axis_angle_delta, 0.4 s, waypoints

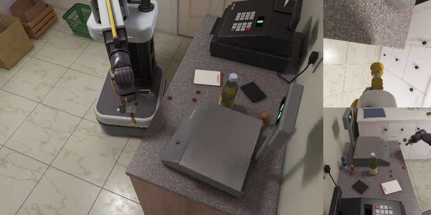R 672 236 73, 53 20 -83, 81 18 56, 40. Camera 1181 448 918, -57 -11 -81, -13 99 -4

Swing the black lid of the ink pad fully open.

position: -8.5 9.6 0.2; rotation: -0.32 -0.12 0.94 26.8
